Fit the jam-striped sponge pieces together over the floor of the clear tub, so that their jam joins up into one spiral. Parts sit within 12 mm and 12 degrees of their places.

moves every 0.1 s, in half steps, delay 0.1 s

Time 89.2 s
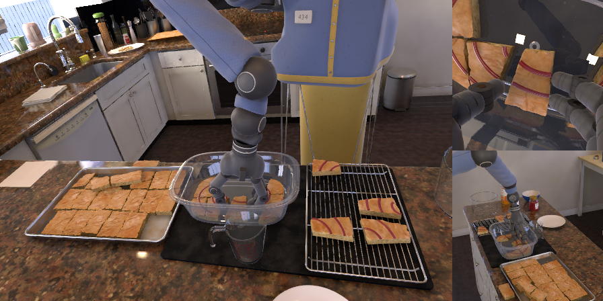C533 R482643399477597501597523496057t500460676i515539678m485539678e446493464

R488498503
R496496501
hold
Ri500501500
hold
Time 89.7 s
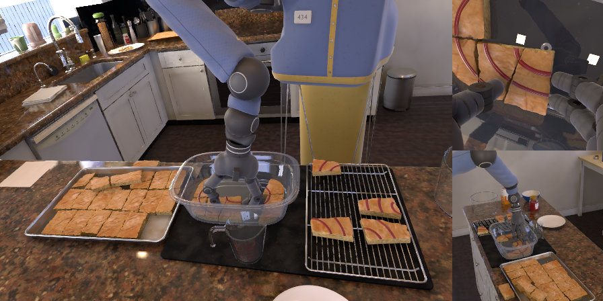C533 R481643399477597501597523496057t500459676i515539678m485539678e445493465

hold
R505486503500502500500
R509472502501502498500
R513454501501502496500
R514438498498502494500t500498500i500501500m500502500
R519422494495512495500e493462525
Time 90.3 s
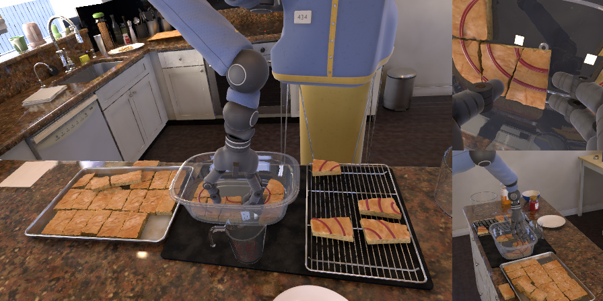C533 R482636399480598501598520494058t500459676i515540678m485539678e443488469

R524416491490526495500e496460524
R539426485483538492500
R556442478474544489500
R562460476471546485500
R560474477470544482500e468520520
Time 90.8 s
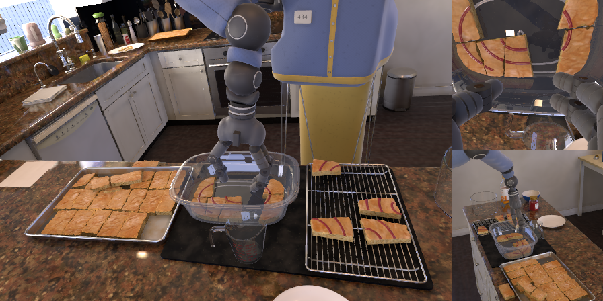C533 R492617394486599490592509462060t500458676i515540678m485540678e439482475

R561484474471544477500e471528515
R563488474474546476500e475532507
R564492476481548478500e493534490
R567494473490550480500e509532474
R570498469495552481500e519532465
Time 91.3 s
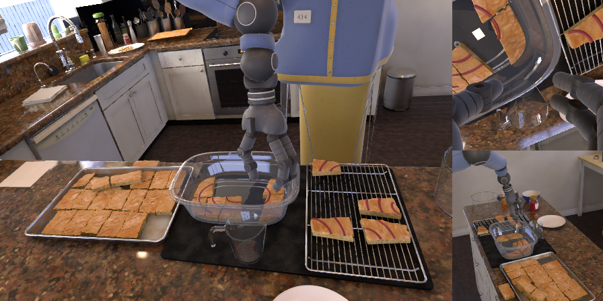C533 R509614386496596472564481426061t500458676i515540678m485541678e438489473

R568502470496552480500e526532461
R569506472503552480500e535532455
R565510473510550483500e540534451
R565514471516548485500e554538443
R562522470523548487500e565542438
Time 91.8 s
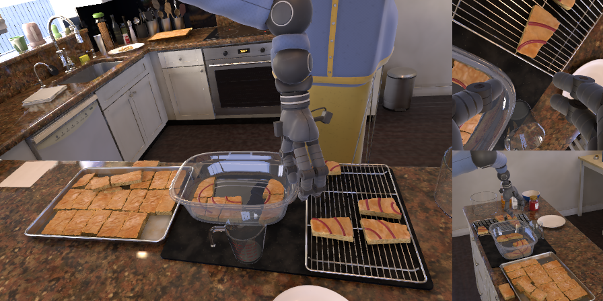C533 R527616378500597476517477404061t500458676i515540678m485541678e450497460

R561532472527546492500e575546435
R555544476526544495500e577554436
R543554482520540496500e562558449
R526560488512534499500e543560463
R512552497506524500500e521548479
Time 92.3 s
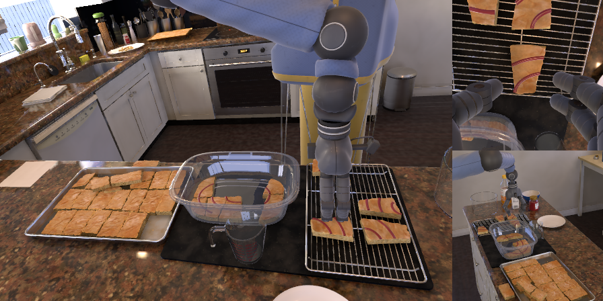C533 R541628372501600499475499403061t500458676i515540678m485541678e467511445

R504540501502514501500
R502520501
R502504501498500501500
hold
hold
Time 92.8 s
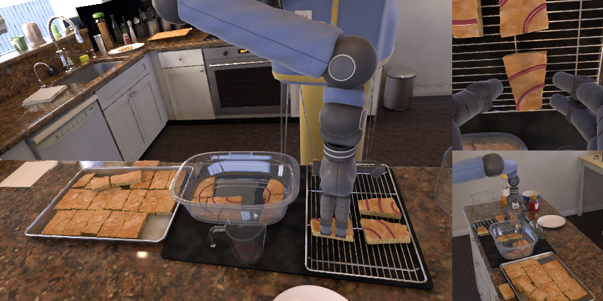C533 R542636371500600500466501406061t500457676i515540678m485541678e468515444

hold
hold
R504512501500498500500t500501500i500499500m500499500
R505524503t500502500
R505528503498498501500t500501500
R502524501t500502500i500498500m500498500
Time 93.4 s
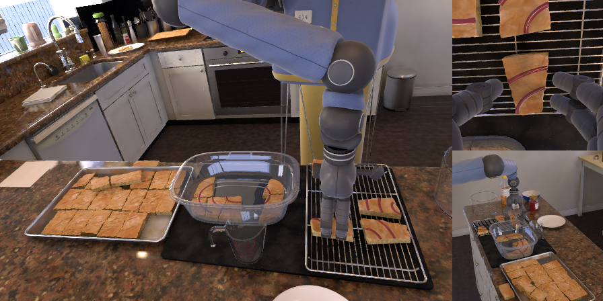C533 R542639372500600500467501406059t500459676i515540678m485540678e468518443

R502516501t500507500i500493500m500493500
R502510501t500511500i500489500m500489500
Rt500501500i500499500m500499500
Rt500500499i500500499m500501500
Ri500501500m500501500
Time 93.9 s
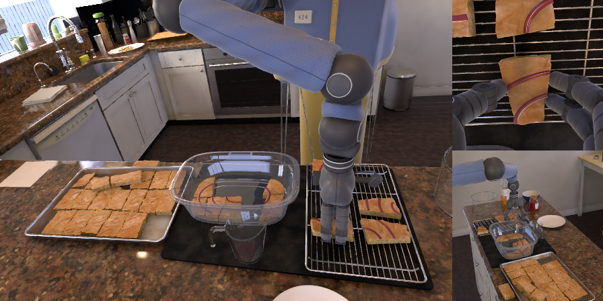C533 R542643372500600500468500405050t500463676i515535678m485535678e468520443

Rt500503500i500497500m500497500
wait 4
R504500501
hold
hold
hold
R504478501
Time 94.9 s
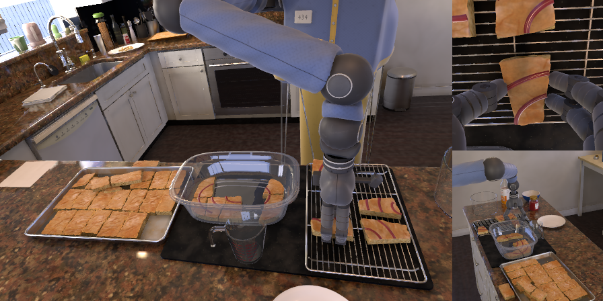C533 R542643372500600500468500405047t500464676i515534678m485534678e468520443

R502454501500498500500e501468504
R497428505498488501500
R493414510494474502500
R478410525486464502500
R459416539478458502500e426432561
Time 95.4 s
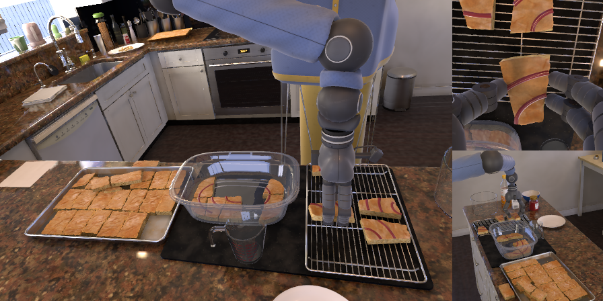C533 R539625374500600494485494401047t500464676i515534678m485534678e462506449

R445436549473456506500e415440572
R439458557474454510500e412456577
R436478560481454512500t500503500e419472573
R434490560488454516500e430478568
R432496561495450518500i500498500e440480565
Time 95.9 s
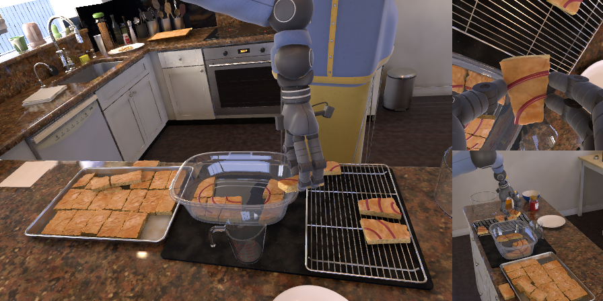C533 R522614389499596472530474408047t500465677i515534678m485534678e440493469

R432498561503450518500m500498500e449480560
R430498562507452517500e452482559
R432498559511452516500e454484559
R432500559520452513500e462490550
R433500557527454509500e472490541
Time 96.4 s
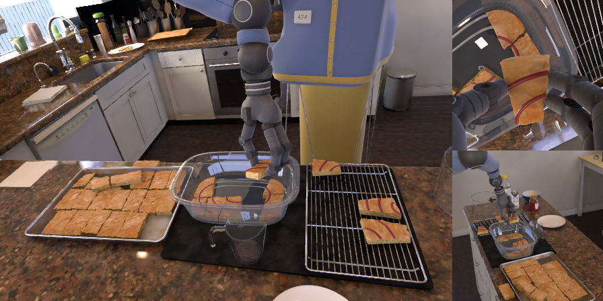C533 R502615406497598479572488432046t500465677i515533678m485534678e427487486

R434502554528458504500e472490541
R432504555527460501500e476494538
R436506554523464500500e474500539
R445510549515472500500e473504537
R460514536508480500500e479508527
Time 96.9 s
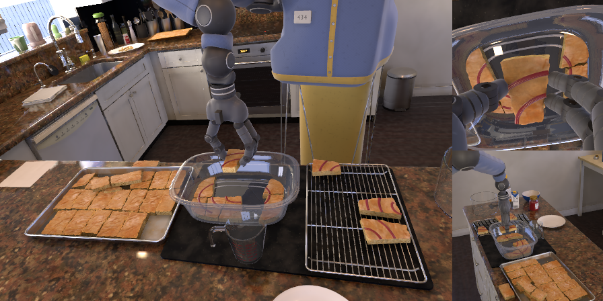C533 R483617421500600499592499461046t500465677i515533678m485534678e420485498

R475516522504486501500
R492510509
hold
hold
R502496501
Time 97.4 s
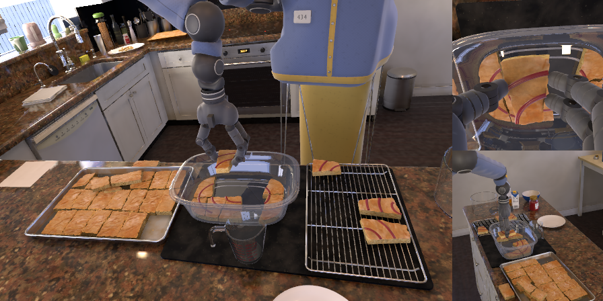C533 R480619424500600501594500467046t500466677i515533678m485534678e418486500

hold
hold
R502496501
hold
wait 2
R502522501
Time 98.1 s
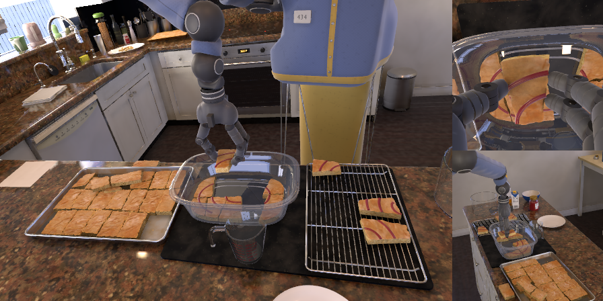C533 R480619424500600501594500467046t500466677i515533678m485534678e418486500

R501550502
R499572502499502498500e490550486
R499580502e491554484
R502574501e493552483
R502560501
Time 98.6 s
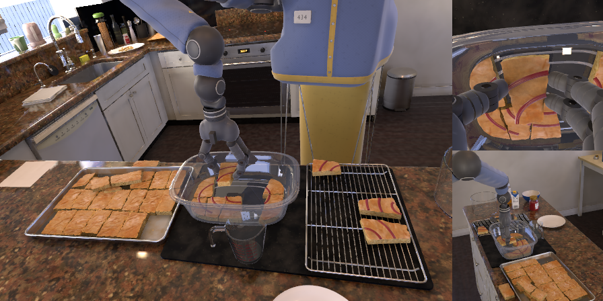C533 R479636425501600501594500466046t500466677i515533678m485534678e416498495

R504542501
R504524501
R502512501t500501500i500499500m500499500
R502502501499500504500t500499500i500501500m500501500
R504494501504500513500t500497500i500502500m500502500
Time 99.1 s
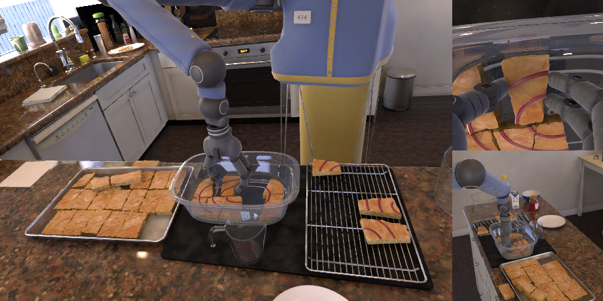C533 R479645425500600500594500466046t500466677i515533678m485534678e417503493

R508490500509500524500t500496500i500504500m500504500
R510486497510500528500
R507486496510500526500i500502500m500502500e564476432
R494490500505500517500e534484465
R482496503e503496497
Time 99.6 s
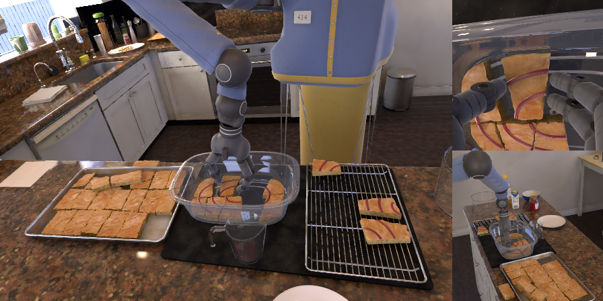C533 R479643424480598507592521467053t500462677i515537678m485537678e430497478

R477498507
R480498504
R491496498
R499496498
R502496499
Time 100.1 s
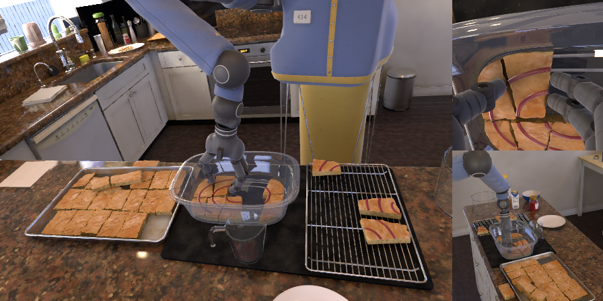C533 R474643425479598507592522467053t500462677i515537678m485537678e429497479

hold
hold
R504486501500502500500
R507472502
R511454501499500496500
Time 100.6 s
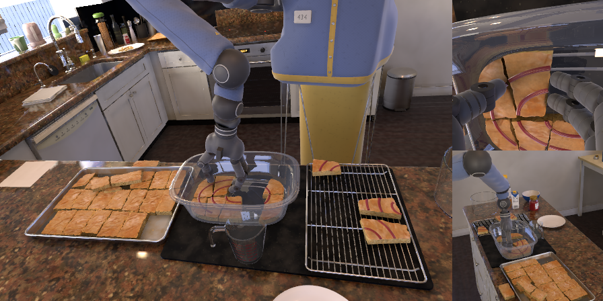C533 R474641425479598507592522466053t500462677i515537678m485537678e428495480

R516440499498498494500e489468528
R529426494500490494500e507456517
R547422482501478496500e521452502
R575434470495464495500e528460490
R599454461488454493500e527474484
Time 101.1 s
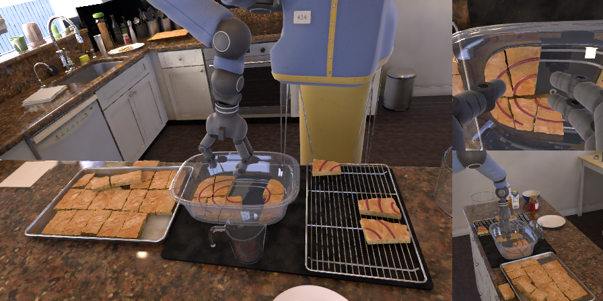C533 R482624422483599504596517478053t500461677i515537678m485537678e432483483

R602470463483452492500e515492487
R593482467479452491500e505502495
R588490466477450492500e499506496
R591492468477448494500e502510491
R594494465485448498500e519510474
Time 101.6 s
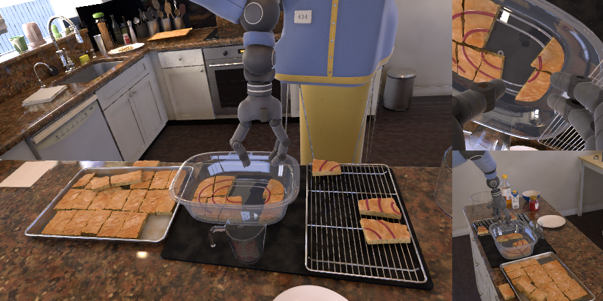C533 R509618411493598480597511522053t500461677i515537678m485537678e437481479

R597496462490446503500e540506457
R601500459494444508500e554502447
R601500461498444509500e563502444
R601500461503446510500e568500445
R601502459507446509500e579504442
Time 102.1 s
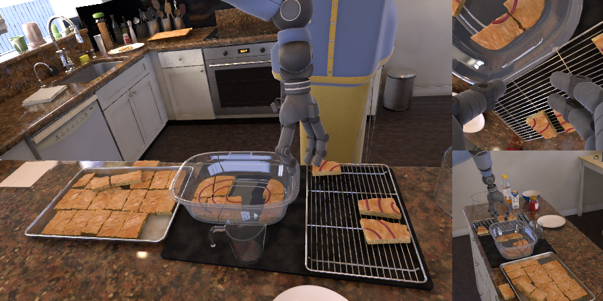C533 R536617400500597474572518567053t500461677i515537678m485537678e455480464

R599508459515448508500e591506439
R597512460521450509500e602510435
R602522456525450507500e618518431
R600532457524452505500e613546430
R582546466516460506500e585570440
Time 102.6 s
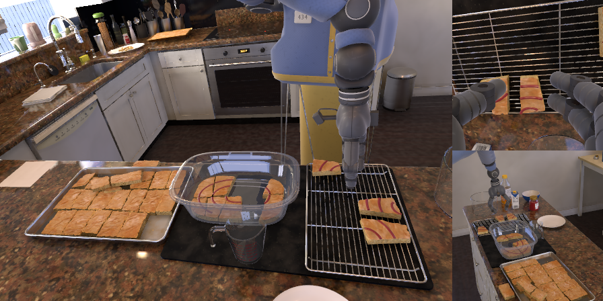C533 R563622388502600493529506596053t500461677i515537678m485537678e485484445

R558556477509470504500e564566455
R532552489502480501500
R512540499498490501500
R501520504498496499500
hold
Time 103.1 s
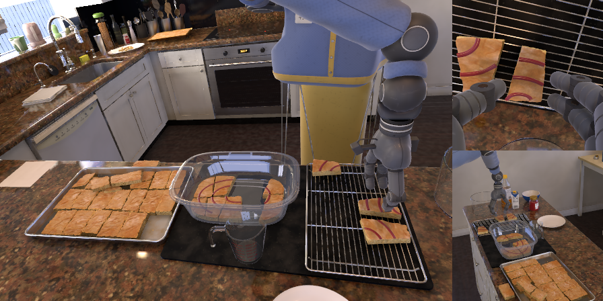C533 R574635384500600501508499600053t500461677i515537678m485537678e495495438

hold
hold
R503512503
R505526503
R504528501
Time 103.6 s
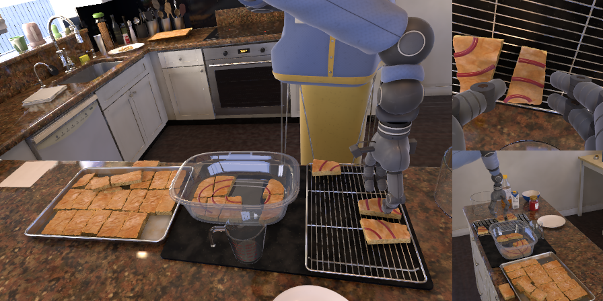C533 R574637384500600500508500600053t500461677i515537678m485537678e495497437

R502524501t500505500i500496500m500495500
R501518502t500512500i500488500m500488500
R501512502t500503499i500497499m500497499
Rt500501499i500498499m500499499
R501504502t500501499i500499499
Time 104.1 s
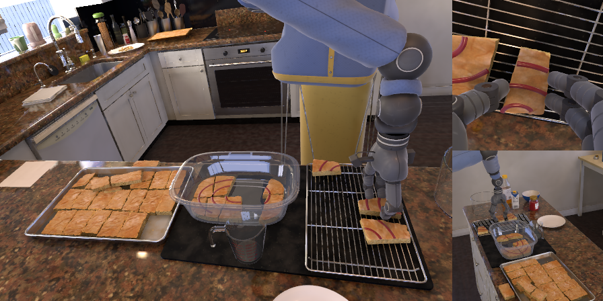C533 R574643384500600500508500600046t500465677i515533678m485533678e495500436

Rt500503500m500498500
hold
hold
hold
R501478502
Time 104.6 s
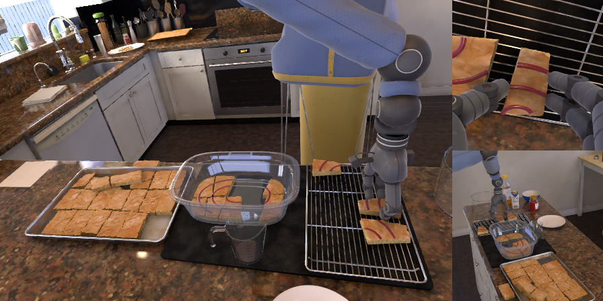C533 R574643384500600500508500600045t500466677i515533678m485533678e495501436

R501452502500502500500
R491430507498512501500i500497500e482456518
R479418514494524500500e462450527
R455416523486536496500e422456541
R432426532479542493500e391462556
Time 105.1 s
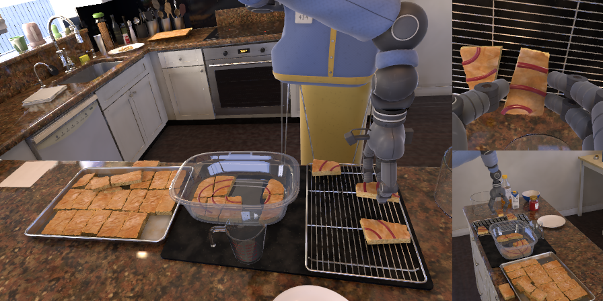C533 R569625387501600494525506597044t500466677i515533678m485533678e485489443

R418444540477544492500e381474563
R418462542476546490500e387486564
R416474541481548491500
R416482541487548491500t500503499m500498500
R413490539495550491500
